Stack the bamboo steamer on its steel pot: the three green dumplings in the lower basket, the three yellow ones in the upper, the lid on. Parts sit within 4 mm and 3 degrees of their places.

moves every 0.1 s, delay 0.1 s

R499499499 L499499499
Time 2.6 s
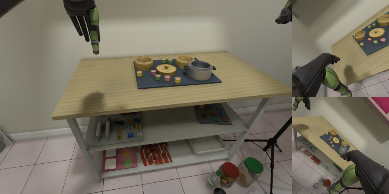C537 R573508318500600501474499596096t515488623i521606624m504606625r487607622l472604602e613508248 L460530357499600500526500404096t515512623i521394624m504394625r487393622l472396602e419514282

R499497499 L499497499
R499491499e500493500 L499491499e501492500
R499483499e501485500 L499484499e500484500
R499477500e500479500 L499477499e501478500
R499473500e498476500 L499474499e504477500
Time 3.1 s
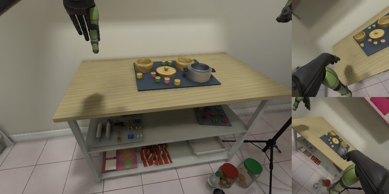C537 R573507318500600501474499596096t515488623i521606624m504606625r487607622l472604602e613507248 L459529357499600500527500404096t515512623i521394624m504394625r487393622l472396602e420514282

R499475499e499478500 L500476499e503478500
R499479499e501481500 L499479500e501480500
R499479499e501481500 L499479500e501480500
R499479499e501481500 L499480499e500480500
R499479499e501481500 L499480499e500480500
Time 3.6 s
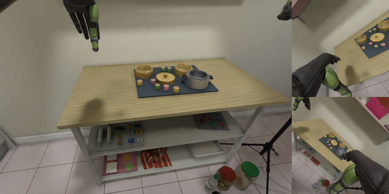C537 R573506318500600501474499596096t515488623i521606624m504606625r487607622l472604602e613508247 L460528357499600500527500404096t515512623i521394624m504394625r487393622l472396602e420514281

R499480499e501481500 L498480499e500480500
R499479499e501480500 L499479499e500480500
R499482499e503482500 L499482499e498481501
R499489499e504489500 L499489499e497487501
hold
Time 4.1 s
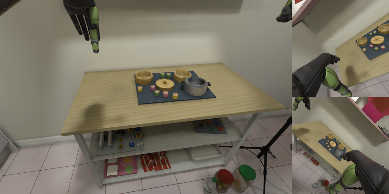C537 R573508318500600501474499596096t515488623i521606624m504606625r487607622l472604602e614508247 L459530357499600500526500404096t515512623i521394624m504394625r487393622l472396602e419514282

hold
hold
hold
hold
hold
R501500499500501501500
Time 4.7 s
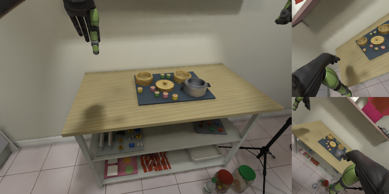C537 R573508318500600501474499596096t515488623i521606624m504606625r487607622l472604602e614508247 L459530357499600500527500404096t515512623i521394624m504394625r487393622l472396602e419514282

R506503500500502502500
R511507500499504503500
R515512501499505505500
R518516503498506507500e512521499
R519521504497507508500e512524500
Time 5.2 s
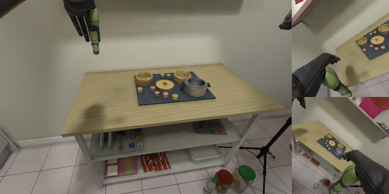C537 R579513319493600499480499598096t515488623i521606624m504606625r487607622l472604602e618516247 L460530357499600500526500404096t515512623i521394624m504394625r487393622l472396602e419514282

R518525506497507509500e513529503
R515529508496506509500
R510533511495506509500
R503536514495505509500
R495536517495503509500e507538522
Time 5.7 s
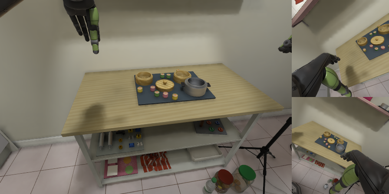C537 R586529324475597494492504600096t515488623i521606624m504606625r487607622l472604602e625533252 L459530357499600500527500404096t515512623i521394624m504394625r487393622l472396602e419514282

R485536519494501508500e503536529
R475534520494499506500e499532534
R466530521495498504500e494528537
R458525520497496502500e490525540
R452519518498495499500e486516541 Le502499501
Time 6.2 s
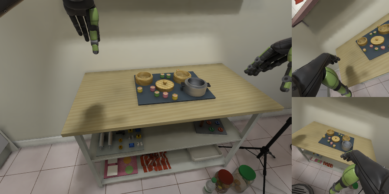C537 R574547334463592484490513599096t515488623i521606624m504606625r487607622l472604602e623551271 L459530357499600500527500404096t515512623i521394624m504394625r487393622l472396602e419514281

R447513515499494497500e482508542
R441507513501494495500e477500545 Le502499501
R441504509502494493500e476493541 Le503499500
R447500504504494492500e476489534
R451497500506495491500e476485530
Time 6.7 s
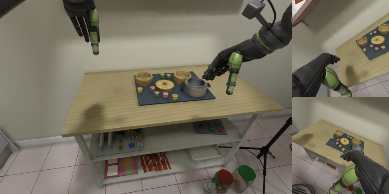C537 R546553342473594481480514597096t515488623i521606624m504606625r487607622l472604602e611550293 L459530357499600499527500404096t515512623i521394624m504394625r487393622l472396602e419514281

R456496498507496491500e475480526
R461495496507496491500e477479521
R465495496507497492500e478478517
R471495496507498492500e480481514
R477495495507498493500e483483510
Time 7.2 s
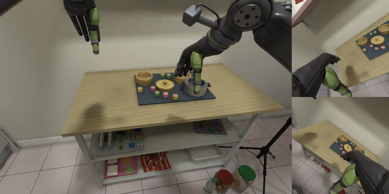C537 R525552342491599491475506597096t515488623i521606624m504606625r487607622l472604602e599539304 L460530357499600500527500404096t515512623i521394624m504394625r487393622l472396602e420514281

R482496495506498494500e487486507
R487496496504499496500e490487504
R492497498503500497500
R496498498
hold
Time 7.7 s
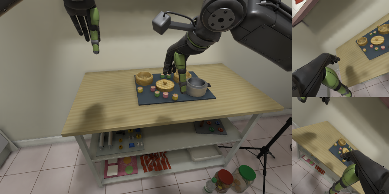C537 R518550341500600499474500597096t515488623i521606624m504606625r487607622l472604602e594533307 L460530357499600500527500404096t515512623i521394624m504394625r487393622l472396602e420514281

hold
hold
hold
R499498498
R498497498
hold
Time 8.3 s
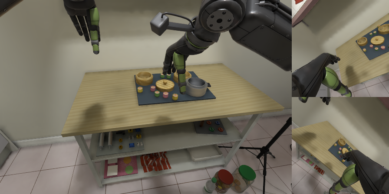C537 R518550340500600500474500597096t515488623i521606624m504606625r487607622l472604602e594533307 L460530357499600500527500404096t515512623i521394624m504394625r487393622l472396602e420514281

hold
R500499498
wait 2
Ri498500500m500487500r500495501
Ri496500500m500461491r500472499l501485506
Ri495500500m501443468r501440477l505454502
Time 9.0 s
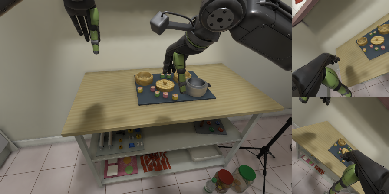C537 R518550340500600500474500597095t515488623i519606624m504591625r487598623l472602604e594533307 L460530357499600500527500404096t515512623i521394624m504394625r487393622l472396602e420514281

Rm502453453r502441452l507436478
Ri498500500m502476459r504465447l506452454
Rr502491466l504480458
Rl501499479
Rr500500497l500502494
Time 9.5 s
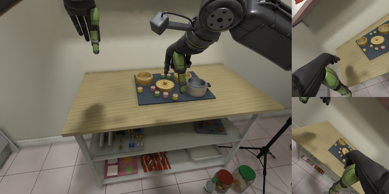C537 R518550340500600500474500597072t515488623i516605624m506544575r490540567l478538563e594533307 L460530357499600500527500404096t515512623i521394624m504394625r487393622l472396602e420514281

Rl500501497 B501500500
B507498500
B517494500
R499500502l501500499 B527491500
B535488500
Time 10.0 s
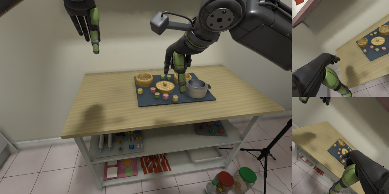C537 R518549341500600500474500597072t515488623i516605624m506544575r490540566l478539560e594533309 L460530358499600500527500404096t515512623i521394624m504394625r487393622l472396602e420514283

B542486500
B548484500
B553483500
B555482500
B556481500
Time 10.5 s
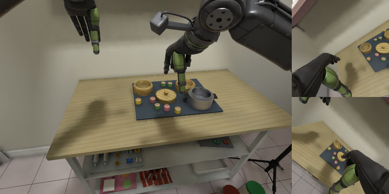C537 R518550341500600500474500597072t515488623i516605624m506544575r490540566l479539560e594533307 L460530357499600500527500404096t515512623i521394624m504394625r487393622l472396602e420514281

B555482500
B552483500
B548484500
B542486500
B534489500
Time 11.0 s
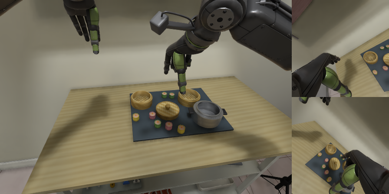C537 R518550340500600500474500597072t515488623i516605624m506544575r490540566l479539560e594533306 L460530357499600499527500404096t515512623i521394624m504394625r487393622l472396602e419514280

B525492500
B516495500
hold
hold
hold
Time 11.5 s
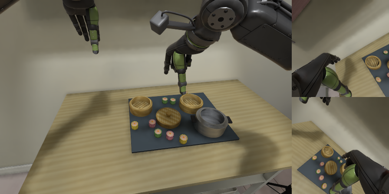C537 R518550339500600500474500597072t515488623i516605624m506544575r490540566l479539560e594533306 L460530356499600499527500404096t515512623i521394624m504394625r487393622l472396602e419513280

hold
hold
hold
hold
hold
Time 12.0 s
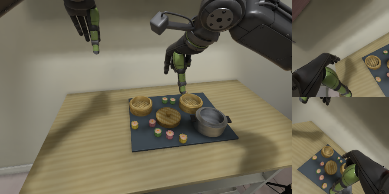C537 R518550340500600500474500597072t515488623i516605624m506544575r490540566l479539560e594533306 L460530357499600499526500404096t515512623i521394624m504394625r487393622l472396602e420514281

hold
R497506503t500511501i500489501 L499499498
R494514510501499500500
R490524517503496502500t500513501i500487501
R487531521506494503500t500512500i500487500
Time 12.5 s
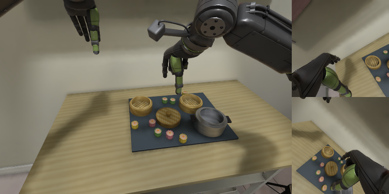C537 R516556345499600502472498596055t515499624i516594625m506544575r490540566l479539560e593536308 L460530357499600500527500404096t515512623i521394624m504394625r487393622l472396602e420514281

R486536523508493504500t500513500i499486500
R485536523509492504500t500512500i500488500
R485537524510491504500t500512500i500488500
R485538525510491505500t500511500i500488500e502521500
R486538526509491505500t500509500i500489500
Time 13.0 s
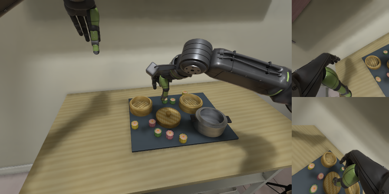C537 R507576359491598516458481589027t515517624i515574625m506543575r490540566l479539560e595549309 L460530357499600500527500404096t515512623i521394624m504394625r487393622l472396602e420514281

R486538525509491505500t500509500i500495500
R486538525510492505500t500502499i500496499
R486537523510492504500t501516496i502482495m500500497r500501498l500500498
R488533520507493503500t500503499i500496499m500500499r500500499l500500499
R490527515505496503500t501518495i502484495m500500498r500500498l500500498
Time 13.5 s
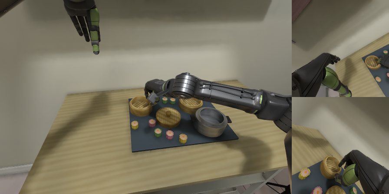C537 R500596373480594529447465577004t516531622i516557623m506543573r490540565l479540559e593561310 L460530357499600500527500404096t515512623i521394624m504394625r487393622l472396602e420514281

R494520510t499495502i498510503m500500502r500500501l500500501
R496514505
R498506502i498512503
hold
hold
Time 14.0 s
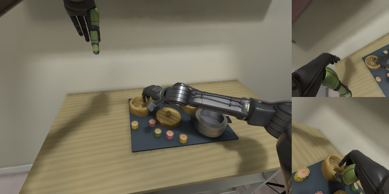C537 R498603377478593531447462576013t515527624i515567625m507544575r490540566l478540560e591565310 L460530357499600500527500404096t515512623i521394624m504394625r487393622l472396602e420514281

hold
R500508499500499500500
R501517500
R501520499e499508499
R500518499t500505500i500496500e498506500
R499515499
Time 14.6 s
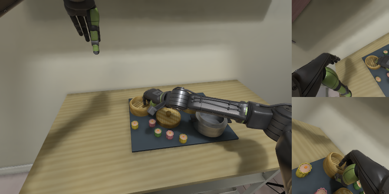C537 R499609377478593530446463576014t515526624i515567625m507544575r490540566l478540560e591568310 L460530357499600500527500404096t515512623i521394624m504394625r487393622l472396602e420514281

R499510499t500505500i500496500
R499504498t500504500i500496500
Rt500504500i500496500
Rt500504500i500495500
Rt500504500i500495500
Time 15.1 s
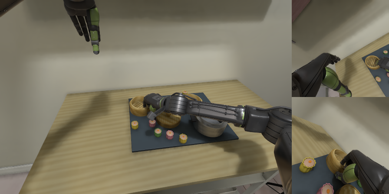C537 R499614377478593530446462576004t515533624i515561625m507543575r490540566l478540560e591570310 L460530357499600500527500404096t515512623i521394624m504394625r487393622l472396602e420514281

Rt500504500i500497500
Rt500502499
R500498499t501506498i501493498m500500498r500500499l501500499
R500491499t501510497i502489496m500500497r500500497l501500497
R503481498t501511496i502488495m500500497
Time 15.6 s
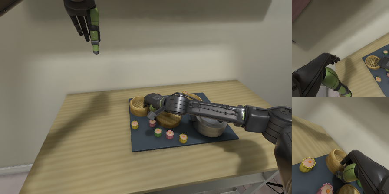C537 R499614377478593530446463576001t515535624i516558626m507544574r490540566l479540559e591570310 L460530357499600500527500404096t515512623i521394624m504394625r487393622l472396602e420514281

R514472495501498500500t501512496i502488496m500500497r500500497
R528469491500497500500m500500497r500500497l501500498
R539472487500494500500m500500497l501500498
R544477485500491500500t502511497m500500497r500500497l500500498
R548482485500489500500m500500497r500500497l500500498
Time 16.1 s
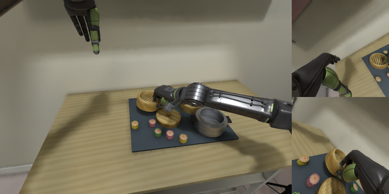C537 R515600372476593529440462571000t514537624i516558626m507544569r490540561l479540555e605559300 L460530357499600500526500404096t515512623i521394624m504394625r487393622l472396602e420514281

R549485485500489500500
R549487485500490500500m500500497r500501497l500501498
R550489485499490500500
R550490485500489500500
R550490484500489500500m500501498r500501499l500501498
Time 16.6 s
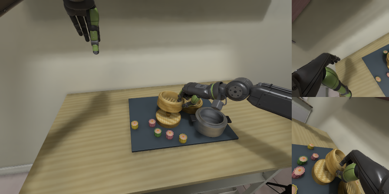C537 R541594364471593523427463558000t515537624i516558626m507544565r490541557l478541552e619555280 L460530357499600500527500404096t515512623i521394624m504394625r487393622l472396602e419514281

R550490484500489500500
R550492485500489501500
R549494485500489501500m500500499r499501499
R548495485500489500500
R543498486499492500500
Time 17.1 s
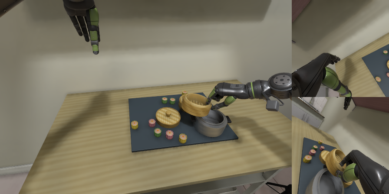C537 R569590356466592518418462542000t515537624i516558626m507545563r490542556l478542551e624553268 L459530357499600500527500404096t515512623i521394624m504394625r487393622l472396602e419514281

R536503488499495500500
R524507491
R513508494
R505505497
hold
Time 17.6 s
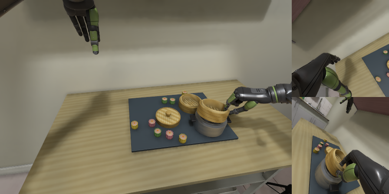C537 R580594352465592516416462538000t515537624i516558626m507545563r490542556l478542551e625552264 L459530357499600500527500404096t515512623i521394624m504394625r487393622l472396602e419514281

hold
hold
R499500498505500496500
R499502498510500492500
R499504498511500491500
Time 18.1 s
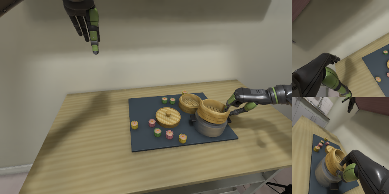C537 R581595352471593522414465536000t515537624i516558626m507545563r490542556l478542551e625552262 L459530357499600500527500404096t515512623i521394624m504394625r487393622l472396602e419514281

R499504497509500493500
R499505498505500496500e502503495
R500505499t502508498i502491497r500501500
R500503499t501503499i501497499
R499501499t500499500i500501500r500499500
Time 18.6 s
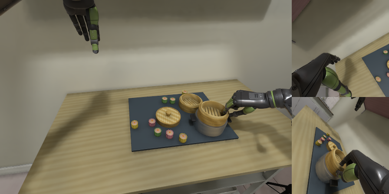C537 R581597352477593530411468533000t515537624i516558626m507545563r490543556l478542551e626552260 L459530357499600500527500404096t515512623i521394624m504394625r487393622l472396602e419514281

Rt500497500i499503500r500499500
Rt500495500i499505500
Rt501489500i499510499m500498503r500499504l500499504
Rt500491500i499508499m500499507l500499503
Rt500494500m500499505r500499507l501498506
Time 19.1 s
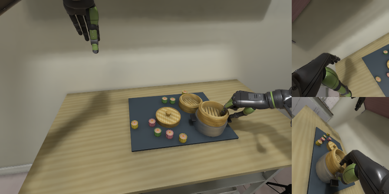C537 R581598352477593530411468533013t515527624i515567625m507543566r490541559l478541553e626552260 L459530357499600500527500404096t515512623i521394624m504394625r487393622l472396602e419514281

R500493499i500501500m499500506l500500503
R499484499m500500502r500500504l500500503
R495475503500502499500t500494500i500505500m500500502r500500502l500500502
R488470510498505499500i500505500m500500502r500500502
R481473517496509499500r500500502
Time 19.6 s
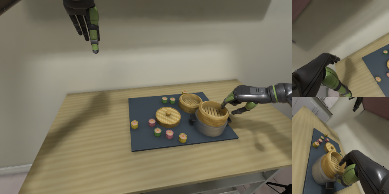C537 R579589355479593529412469537021t515522624i515572625m507543571r490540565l478540558e626551261 L459530357499600500527500404096t515512623i521394624m504394625r487393622l472396602e419514281

R476481521494514499500m500500503l501500501
R474490523493517498500
R474495524492517498500
R473497524493518499500l500499501e488501531
R474499524493518499500e487499531
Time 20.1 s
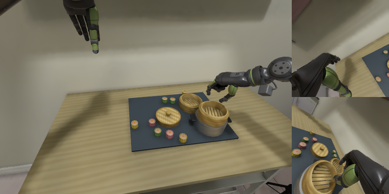C537 R567584366488597522424477561024t515520624i515574625m507543574r490540566l479540559e622553273 L459530357499600500527500404096t515512623i521394624m504394625r487393622l472396602e420514281

R474502524493518498500e484498533 Le501498501
R475504524493518498500
R475504524493518498500
R475505523493518498500
R475506523493518498500
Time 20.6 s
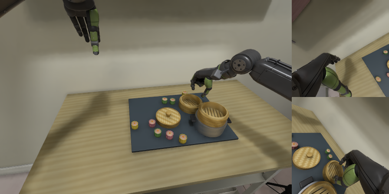C537 R553587380497600509451491587024t515519624i515574625m507543574r490540566l478539560e610553294 L459531357499600500527500404096t515512623i521394624m504394625r487393622l472396602e419514281

R475507524493518498500
R473512526494515499500e465497533 Le503500501
R469518529496510499500
R470523527498505499500
R476528521
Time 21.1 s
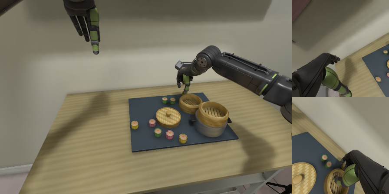C537 R539594394500600499472501596024t515519624i515574625m507543574r490540566l478539560e595552309 L460530357499600500527500404096t515512623i521394624m504394625r487393622l472396602e419514281

R485526513
R493521505
R498512501
R499505499
hold
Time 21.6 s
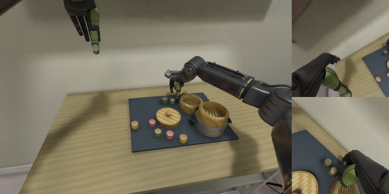C537 R534606399500600499473501596024t515519624i515574625m507543574r490540566l478539560e586558314 L460530357499600500526500404096t515512623i521394624m504394625r487393622l472396602e419514281

hold
hold
R499506499501501500500
R499514499
R499517499501501500500
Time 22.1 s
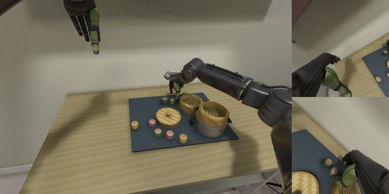C537 R534609399500600500473500596024t515519624i515574625m507543574r490540566l478539560e586559314 L460530357499600500527500404096t515512623i521394624m504394625r487393622l472396602e420514281

R499515499t500505500i500496500
R499512498
R499508499i500496500
R499504499t500504500i500496500
Rt500503500i500496500
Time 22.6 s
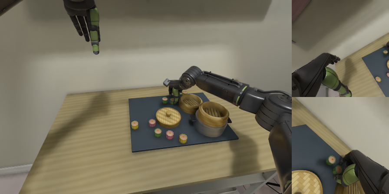C537 R534615400500600500474500597017t515525624i515570625m507543574r490540566l478539560e586562314 L460530357499600500527500404096t515512623i521394624m504394625r487393622l472396602e420514281

Rt500503500i500496500
Rt501500500i500499500
R500497499t500505499i500495499m500500499r500500499l501501499
R500489499t501510498i501491498m500500497r500500497l501500497
R500479498500501500500t501512497i502488497e501488501
